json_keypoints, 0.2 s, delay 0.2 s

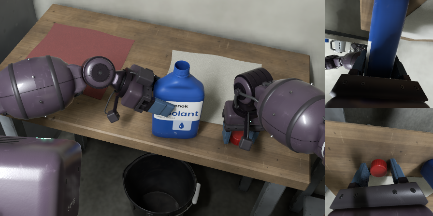R 769 -215 777, 0 -1 -100, -28 96 -1, 54. L 743 -28 876, 21 -89 -41, 97 23 -1, 57. Camera 129 -145 1519, 67 14 -73, 26 -96 5
{"right": {"points": [768.4, -213.8, 897.2, 779.2, -250.4, 777.5, 758.6, -179.2, 776.8]}, "left": {"points": [718.0, 78.8, 925.7, 779.9, -18.8, 875.6, 705.4, -36.4, 876.2]}}

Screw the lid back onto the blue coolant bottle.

{"right": {"points": [767.9, -214.1, 897.1, 775.1, -239.1, 777.3, 761.2, -191.0, 776.9]}, "left": {"points": [717.6, 78.6, 925.7, 776.7, -19.7, 875.8, 707.9, -35.8, 876.1]}}
